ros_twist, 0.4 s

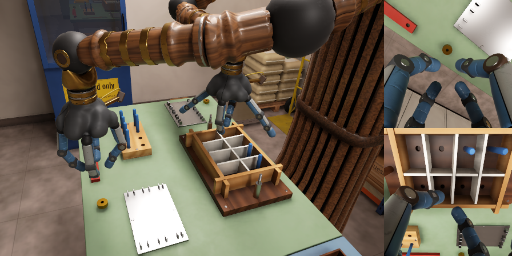R 448 58 1009, 0 0 -100, 70 71 -1, 24, tips 0 -22 179, 146 0 158, 0 22 179, -146 0 158. L 842 125 1007, -1 0 -100, -99 13 1, 41, tips 0 30 179, 31 0 179, 0 -30 179, -31 0 179. Base. Camera 829 722 1475, -32 -78 -53, -94 35 5

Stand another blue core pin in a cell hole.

right_twist: {linear: {x: 0.196, y: -0.107, z: 0.001}, angular: {x: 0.00, y: 0.00, z: 0.00}}
right_gripper: {position: 0.024}
right_thumb: {thumb_x: 0.000, thumb_y: 0.000, thumb_z: 0.000}
right_index: {index_x: 0.000, index_y: 0.000, index_z: 0.000}
right_middle: {middle_x: 0.000, middle_y: 0.000, middle_z: 0.000}
right_ring: {ring_x: 0.000, ring_y: 0.000, ring_z: 0.000}
left_twist: {linear: {x: 0.000, y: 0.000, z: 0.000}, angular: {x: 0.00, y: 0.00, z: 0.00}}
left_gripper: {position: 0.041}
left_thumb: {thumb_x: 0.000, thumb_y: 0.000, thumb_z: 0.000}
left_index: {index_x: 0.000, index_y: 0.000, index_z: 0.000}
left_middle: {middle_x: 0.000, middle_y: 0.000, middle_z: 0.000}
left_ring: {ring_x: 0.000, ring_y: 0.000, ring_z: 0.000}
cmd_vel: {linear: {x: 0.000, y: 0.000}, angular: {z: 0.000}}
